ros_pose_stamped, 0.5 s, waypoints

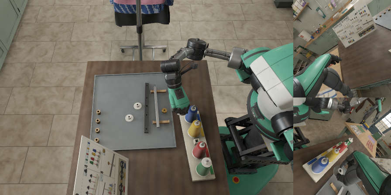R 497 -45 143, 1 1 -100, -22 97 1, 10, tips 15 28 124, 15 62 125, 7 45 63, -10 43 56, -22 42 51. L 416 503 294, 0 0 -100, -100 0 0, 96, tips 15 12 123, 21 -106 124, 4 -106 125, -13 -107 122, -28 -104 102. Base. Camera 730 469 1109, -9 -53 -84, -98 18 -1
right_pose: {position: {x: 0.4965, y: -0.0450, z: 0.1432}, orientation: {x: -0.113, y: 0.994, z: 0.004, w: 0.006}}
right_gripper: {position: 0.0105}
right_thumb: {thumb_x: 0.0151, thumb_y: 0.0282, thumb_z: 0.1244}
right_index: {index_x: 0.0153, index_y: 0.0624, index_z: 0.1254}
right_middle: {middle_x: 0.0067, middle_y: 0.0450, middle_z: 0.0627}
right_ring: {ring_x: -0.0097, ring_y: 0.0432, ring_z: 0.0556}
right_little: {little_x: -0.0220, little_y: 0.0420, little_z: 0.0508}
left_pose: {position: {x: 0.4161, y: 0.5025, z: 0.2944}, orientation: {x: -0.707, y: 0.707, z: 0.002, w: 0.002}}
left_gripper: {position: 0.0960}
left_thumb: {thumb_x: 0.0150, thumb_y: 0.0120, thumb_z: 0.1231}
left_index: {index_x: 0.0211, index_y: -0.1057, index_z: 0.1242}
left_middle: {middle_x: 0.0040, middle_y: -0.1062, middle_z: 0.1253}
left_ring: {ring_x: -0.0125, ring_y: -0.1069, ring_z: 0.1215}
left_little: {little_x: -0.0281, little_y: -0.1044, little_z: 0.1022}
base: {forward: 0.0000, left: 0.0000, turn_left: 0.000}

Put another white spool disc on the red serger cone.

right_pose: {position: {x: 0.4684, y: 0.1081, z: 0.1860}, orientation: {x: -0.123, y: 0.992, z: 0.008, w: 0.010}}
right_gripper: {position: 0.0000}
right_thumb: {thumb_x: 0.0160, thumb_y: 0.0370, thumb_z: 0.1224}
right_index: {index_x: 0.0164, index_y: 0.0544, index_z: 0.1231}
right_middle: {middle_x: 0.0067, middle_y: 0.0450, middle_z: 0.0626}
right_ring: {ring_x: -0.0099, ring_y: 0.0427, ring_z: 0.0558}
right_little: {little_x: -0.0215, little_y: 0.0413, little_z: 0.0508}
left_pose: {position: {x: 0.4159, y: 0.5027, z: 0.2944}, orientation: {x: -0.707, y: 0.707, z: 0.001, w: 0.002}}
